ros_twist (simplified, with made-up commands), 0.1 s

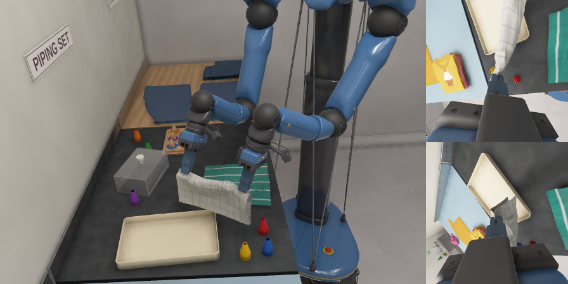R 622 -241 1006, 54 -3 -84, -84 0 -54, 2. L 624 -36 1007, 34 -16 -92, -94 -3 -34, 2. Base. Camera 1372 336 1692, -72 -45 -53, -49 87 -6

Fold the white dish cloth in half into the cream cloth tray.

right_twist: {linear: {x: 0.221, y: -0.047, z: 0.008}, angular: {x: -0.35, y: -0.17, z: 0.46}}
right_gripper: {position: 0.000}
left_twist: {linear: {x: 0.113, y: -0.056, z: 0.011}, angular: {x: -0.26, y: -0.05, z: 0.50}}
left_gripper: {position: 0.002}
cmd_vel: {linear: {x: 0.000, y: 0.000}, angular: {z: 0.00}}
